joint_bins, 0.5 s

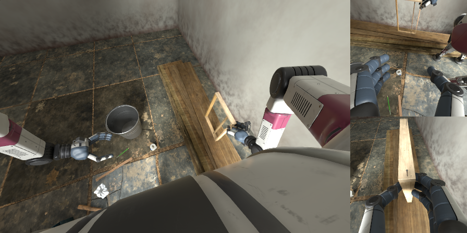R joints 101 34 -3 100 -30 86 87, 477 -453 450, 80 -7 -60, -7 -100 3, 22, tips 0 -22 145, 23 10 146, 0 18 145, -23 13 148. L joints 121 17 -17 83 -104 74 92, 548 263 532, 2 -82 -57, -100 -5 3, 84, tips 0 52 145, 23 -50 147, 0 -50 147, -23 -50 147. Torso joints 35. Head -17 62. Camera 304 -19 1136, 45 -14 -88, -30 -95 0

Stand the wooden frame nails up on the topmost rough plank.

127 128 129 127 128 128 128 14 128 128 128 128 128 128 128 128 128 128 128 128 128 128 128 128 128 128 128 170 128 128 128 128 128 128 128 128 128 128 128 128 128 128 128
